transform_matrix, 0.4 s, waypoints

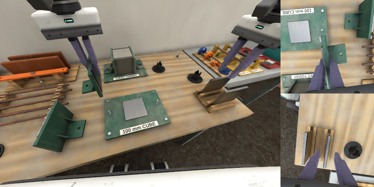R 439 -368 944, 0 0 -100, 98 20 0, 40. L 437 146 968, 0 0 -100, -27 96 0, 12. Base. Head -3 50. Camera 148 -4 1176, 64 -3 -77, -5 -100 0
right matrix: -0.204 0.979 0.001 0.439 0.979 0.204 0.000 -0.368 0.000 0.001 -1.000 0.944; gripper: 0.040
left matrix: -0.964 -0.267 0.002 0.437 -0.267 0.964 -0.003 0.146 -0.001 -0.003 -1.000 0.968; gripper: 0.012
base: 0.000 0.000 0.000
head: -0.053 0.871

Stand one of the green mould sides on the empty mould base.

right matrix: -0.204 0.979 0.003 0.439 0.979 0.204 0.001 -0.368 0.000 0.003 -1.000 0.945
left matrix: -0.976 -0.218 0.005 0.373 -0.218 0.976 0.000 0.081 -0.005 -0.002 -1.000 0.954; gripper: 0.000
